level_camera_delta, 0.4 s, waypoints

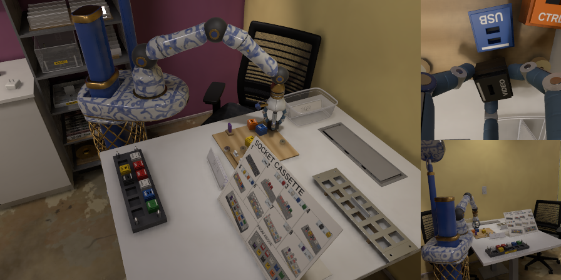R 282 910 1207, 1 100 0, 20 0 98, 42, tips 0 -30 146, 25 15 146, -24 14 146. Base. Camera 962, -1 64 77, 100 2 0

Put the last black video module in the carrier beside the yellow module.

R476445488500529500485t500512496i485491494m514492494 B500500500
